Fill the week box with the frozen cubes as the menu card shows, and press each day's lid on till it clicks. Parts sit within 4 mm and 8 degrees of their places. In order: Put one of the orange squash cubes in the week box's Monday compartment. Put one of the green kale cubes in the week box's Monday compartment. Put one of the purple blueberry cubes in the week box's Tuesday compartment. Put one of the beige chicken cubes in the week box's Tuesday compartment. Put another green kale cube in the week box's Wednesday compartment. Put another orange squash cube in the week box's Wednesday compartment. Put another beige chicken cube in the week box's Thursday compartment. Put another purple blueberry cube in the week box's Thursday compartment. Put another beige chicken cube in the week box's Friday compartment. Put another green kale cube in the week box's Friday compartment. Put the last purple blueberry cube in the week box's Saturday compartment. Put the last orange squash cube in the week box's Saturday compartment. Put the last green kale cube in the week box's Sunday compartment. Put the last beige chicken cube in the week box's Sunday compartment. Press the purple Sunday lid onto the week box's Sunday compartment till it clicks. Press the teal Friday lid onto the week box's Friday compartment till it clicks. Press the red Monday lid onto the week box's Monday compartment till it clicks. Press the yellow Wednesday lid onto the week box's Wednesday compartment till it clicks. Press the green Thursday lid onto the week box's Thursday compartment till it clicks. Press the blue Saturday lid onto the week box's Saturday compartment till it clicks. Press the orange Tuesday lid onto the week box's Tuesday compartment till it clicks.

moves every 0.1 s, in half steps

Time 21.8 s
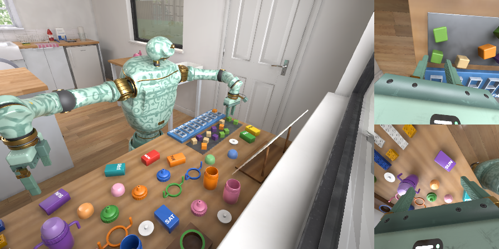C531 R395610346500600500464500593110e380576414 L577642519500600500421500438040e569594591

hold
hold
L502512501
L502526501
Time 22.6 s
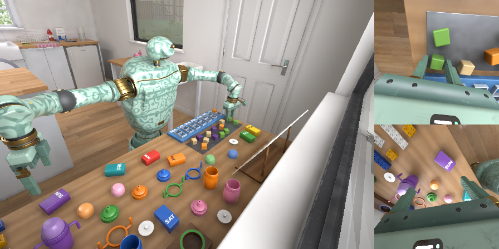C531 R395610346500600500464500593110e380576414 L577649519501600500421501438040e568597591

hold
L500498500500500500482
hold
hold
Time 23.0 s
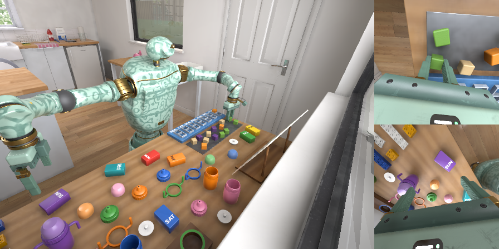C531 R395610346500600500464500593110e380576414 L577648519500600500421500438027e568597591

hold
L499496502
L499478502500500500493
L496456502500500500504
L483438513500494500500
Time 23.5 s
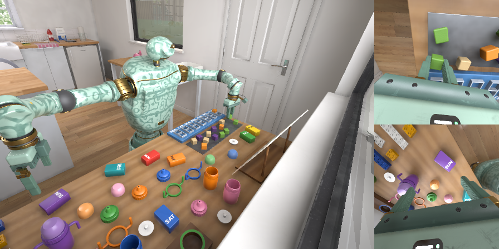C531 R395610346500600500464500593110e380576414 L577642520501600500422501438027e569595592

L466434529500490500500
L446456547500486500500
L433482557501482503500
L441502551501482503500
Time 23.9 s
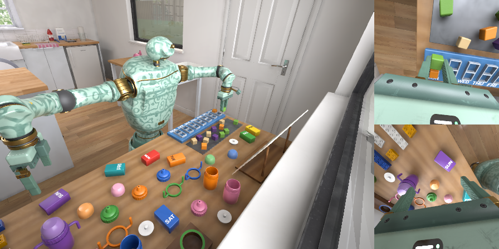C531 R395610347500600500464500593110e380576414 L565634529501600500429500429027e566588600

L458508535502486501500
L477508519502492501500
hold
hold
hold
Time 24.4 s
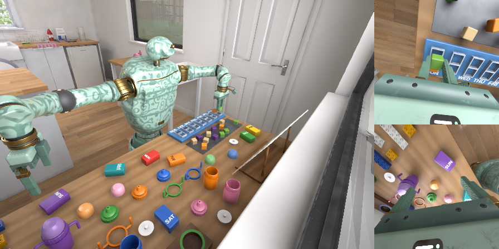C531 R395610346500600500464500593110e380576414 L561636533501600500433501426027e565588605

hold
L500518500
L500536500500498500500
L500540500
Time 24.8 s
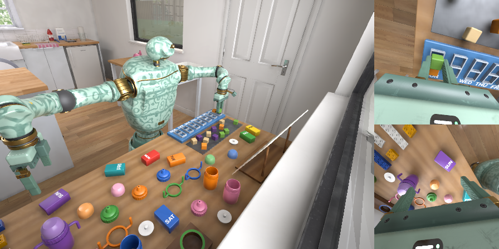C531 R395610346500600500464500593110e380576414 L561641533500600501433501425027e565590605

L500532500498500499513
L497518501
hold
L500500500500500500500
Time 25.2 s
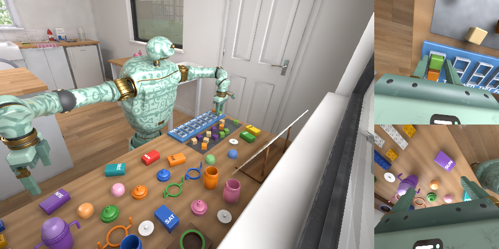C531 R395610346500600500464500593110e380576414 L561644533501600500433500425040e565592605

L500494500
L498476496
L494458487500504500500
L486466454500516500500
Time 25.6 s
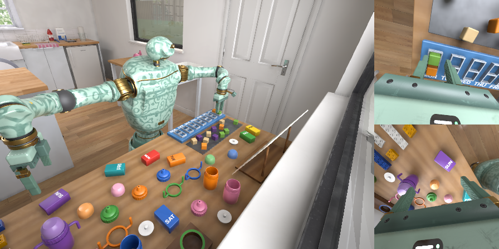C531 R395610347500600500464500593110e380576414 L560639530501600500431500427040e565590604

L476482420500528500500e525504412
L471494405500534500500
L470500403500536500500
L469498404500538500500
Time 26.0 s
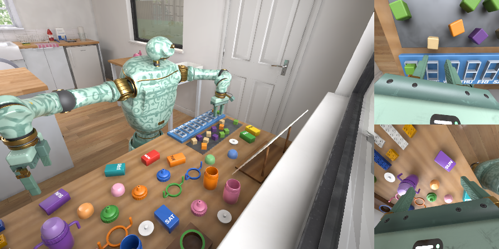C531 R395610346500600500464500593110e380576414 L555638510500600501415501447040e570591583

L469500404500538500500
L470504403498538499500
L470508407497536501500
L476516427497534501500e483528427
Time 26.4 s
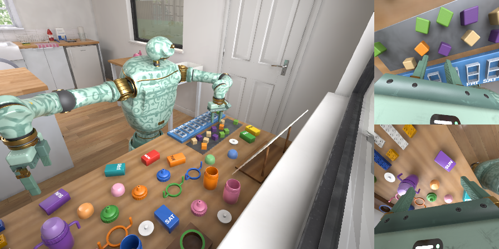C531 R395610346500600500464500593110e380576414 L548639489500600501404500472040e569593560

L485524451498528499500e485534451
L493518477498516499500
hold
hold
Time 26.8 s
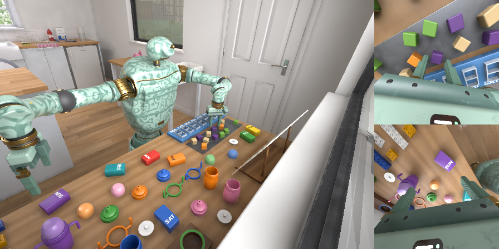C531 R395610346500600500464500593110e380576414 L547642485500600500402500482040e567597554

hold
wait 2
L500514500
L500526500
L499530502
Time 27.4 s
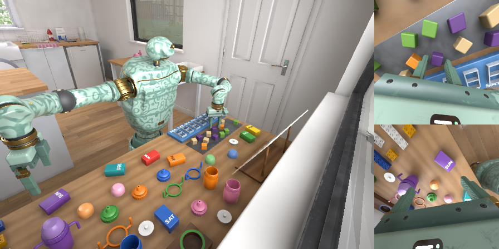C531 R395610346500600500464500593110e380576414 L547645485500600500402500482040e567599554

L499526502
L499516502
hold
hold
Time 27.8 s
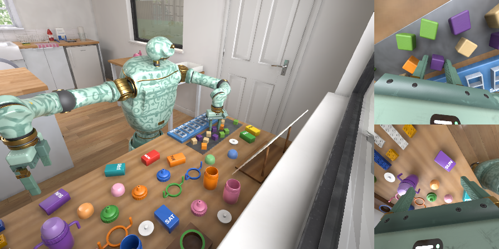C531 R395610346500600500464500593110e380576414 L547649485500600500402500482040e566602554

L500498500500500500482
hold
hold
hold
L499494502
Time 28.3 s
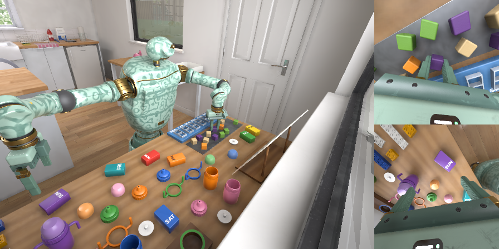C531 R395610346500600500464500593110e380576414 L547649485500600500402500482027e566602554

L499472502500500500493
L499448506500498500504
L499438529500488500500
L496444556500476500500
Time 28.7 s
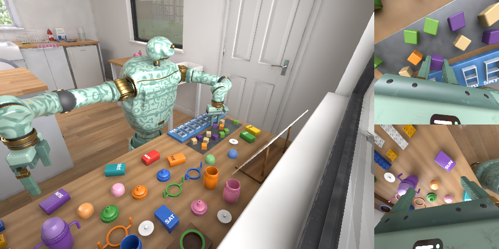C531 R395610346500600500464500593110e380576414 L547640487501600500402501479027e568595556

L495464579500468500500
L494482592502462501500e514478581
L493494596502460501500
L495498597502460501500
